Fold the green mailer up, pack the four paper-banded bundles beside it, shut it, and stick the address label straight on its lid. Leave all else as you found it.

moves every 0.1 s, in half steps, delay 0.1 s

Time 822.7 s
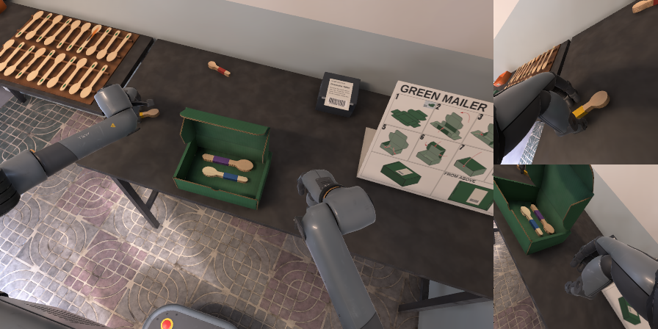C561 R537686328500600500482500598030t516523624i526570625m506570625r485570621e555651212 L407717414500600500526500403034t517479624i526429625m506429625r485429621e369648308

Lt500495500i500505500m500505500r500505500
Lt500495500i500505500m500505500r500505500
Lt500495500i500505500m500505500r500505500
Lt500495500i500505500m500505500r500505500
Lt500495500i500505500m500505500r500505500
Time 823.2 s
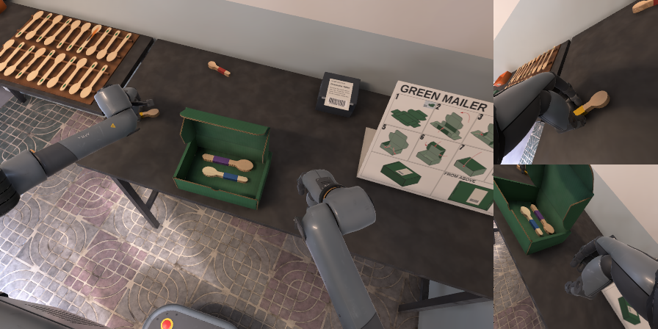C561 R537686328500600500482500598030t516523624i526570625m506570625r485570621e556651212 L407717414500600500526500403019t517472624i525437625m506437625r486437621e369648308

Lt500495500i500505500m500505500r500505500
Lt500495500i499505500m500505500r500505500
Lt500499500i499506500m500505500r500505500
Lt500496499i500502499m500501499r501506500
Lt501483495i499508497m500503498r500502499
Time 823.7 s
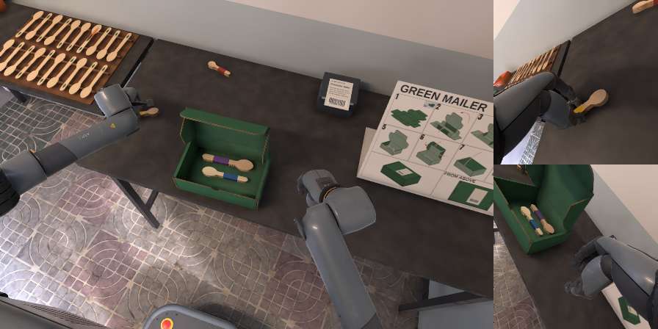C561 R537686328500600500482500598030t516523624i526570625m506570625r485570621e556651212 L407717414500600500526500403010t517470624i524443626m506443625r487444621e369648308

Lt503471489i499513494m500505497r500503499
L500486493t504466485i499518492m500508497r500504498
L500466493m500508496
L497442489i498520491m500509496
L494424483
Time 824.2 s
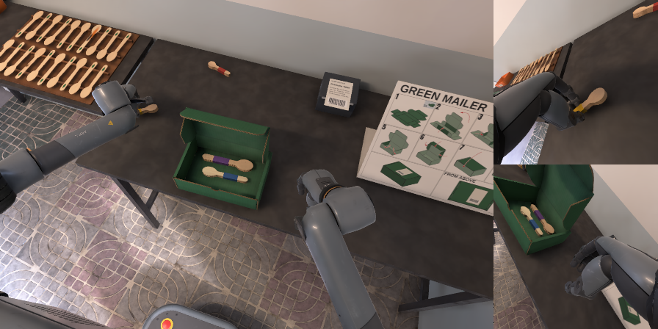C561 R537686328500600500482500598030t516523624i526570625m506570625r485570621e556651212 L407712414500600500526500403007t517466624i524443625m506443624r487445621e367647308

L499426458500506500500
L507438428502516501500e463484488
L511448409504522500500e455486479
L514450404504522500500e457484475
L522464402502522501500
